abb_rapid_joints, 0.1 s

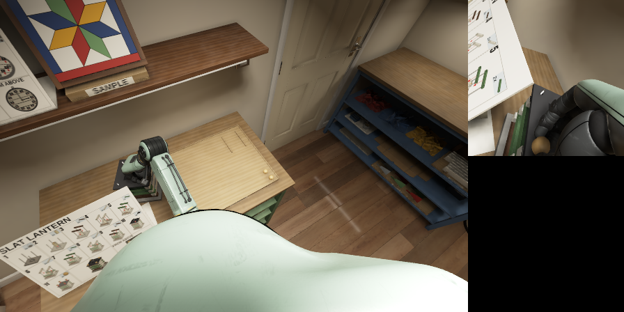R joints -13 15 101 26 -90 -41, 578 219 188, -1 0 -100, 50 86 -1, 15, tips 16 40 148, 31 75 150, 8 73 149, -13 48 75. Torso joints 818. Base. Camera 97 -23 936, 52 -18 -83, -33 -95 0
MoveAbsJ [-12.8,15.3,101.2,26.0,-89.7,-40.6], vmax, fine, tool0;
g_MoveTo 14.8;
Set_thumb [15.9,39.9,147.7];
Set_index [31.3,74.8,150.1];
Set_middle [8.1,72.8,148.9];
Set_ring [-13.2,48.4,75.3];
Set_torso [818.2];
Set_base [0.0,0.0,0.0];

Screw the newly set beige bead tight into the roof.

MoveAbsJ [-16.7,11.3,106.7,14.4,-83.9,-21.7], vmax, fine, tool0;
g_MoveTo 0.6;
Set_thumb [21.3,49.7,144.7];
Set_index [30.1,69.2,148.3];
Set_middle [8.1,68.1,146.8];
Set_ring [-13.2,48.6,73.1];
